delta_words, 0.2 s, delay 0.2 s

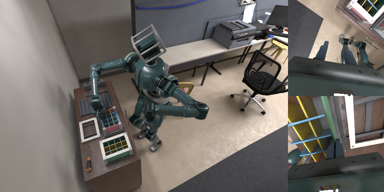R -375 1088 783, 0 100 0, -93 0 -37, 3. L 28 897 558, 0 100 0, -67 0 75, 44. Base. Camera 1975, 0 72 69, 100 1 0

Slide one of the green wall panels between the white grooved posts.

R down 6 tipaway 0 close 3 L down 1 tipaway 0 B500500500
